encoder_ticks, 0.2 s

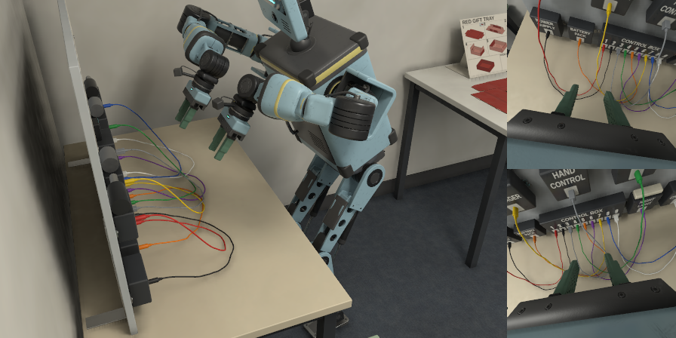R joints 144 16 -103 107 -100 81 -82, 521 -28 297, 58 -6 -81, -11 -99 -1, 48. L joints 144 51 -104 127 -103 74 -108, 497 193 291, 57 -7 -82, -12 -99 0, 48. Torso joints 426. Base. Camera 947 1359 1007, -37 -76 -53, -89 45 -3
3683,2232,880,3264,911,2974,1112,48,3688,2633,868,3495,879,2889,815,48,426,0,0,2048

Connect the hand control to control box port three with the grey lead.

done
